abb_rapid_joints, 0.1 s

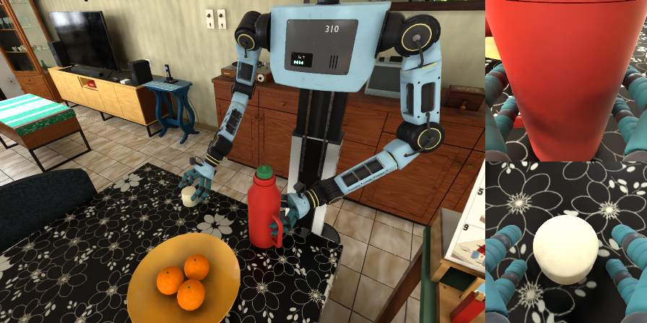R joints -31 21 -5 101 -31 -31 154, 382 -359 45, 70 -28 -66, -37 -93 0, 80, tips 19 -48 131, 19 49 131, -19 48 131, -19 -48 131. L joints 3 24 -60 79 -138 -22 -112, 403 -23 93, 70 -69 -18, -70 -71 0, 89, tips 18 52 132, 19 -53 132, -19 -53 132, -19 52 132. Torso joints 840. Base. Camera 895 178 677, -71 -41 -57, -47 88 -4
T_ROB_R: MoveAbsJ [-31.5,20.7,-4.8,100.6,-31.4,-31.4,154.4], vmax, fine, tool0;
T_ROB_R: g_MoveTo 79.9;
T_ROB_R: Set_thumb [18.9,-47.6,131.3];
T_ROB_R: Set_index [18.6,48.5,130.8];
T_ROB_R: Set_middle [-18.6,48.3,130.8];
T_ROB_R: Set_ring [-18.6,-48.0,130.7];
T_ROB_L: MoveAbsJ [2.6,24.4,-60.4,78.9,-138.4,-21.7,-112.0], vmax, fine, tool0;
T_ROB_L: g_MoveTo 88.9;
T_ROB_L: Set_thumb [18.1,51.9,131.6];
T_ROB_L: Set_index [18.6,-53.2,131.8];
T_ROB_L: Set_middle [-18.6,-52.9,131.9];
T_ROB_L: Set_ring [-18.6,52.1,131.8];
Set_torso [839.8];
Set_base [0.0,0.0,0.0];

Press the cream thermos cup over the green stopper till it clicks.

T_ROB_R: MoveAbsJ [-30.1,18.2,-3.6,97.5,-31.8,-29.1,152.4], vmax, fine, tool0;
T_ROB_R: Set_thumb [18.9,-48.4,130.5];
T_ROB_R: Set_index [18.6,48.9,130.6];
T_ROB_R: Set_middle [-18.6,48.8,130.6];
T_ROB_R: Set_ring [-18.6,-48.4,130.7];
T_ROB_L: MoveAbsJ [2.7,24.4,-60.7,78.7,-138.6,-22.2,-111.9], vmax, fine, tool0;
T_ROB_L: g_MoveTo 74.1;
T_ROB_L: Set_thumb [17.7,18.0,130.3];
T_ROB_L: Set_index [19.6,-5.0,125.8];
T_ROB_L: Set_middle [-17.6,-5.8,125.9];
T_ROB_L: Set_ring [-17.6,7.1,126.8];
Set_base [0.1,0.0,0.0];
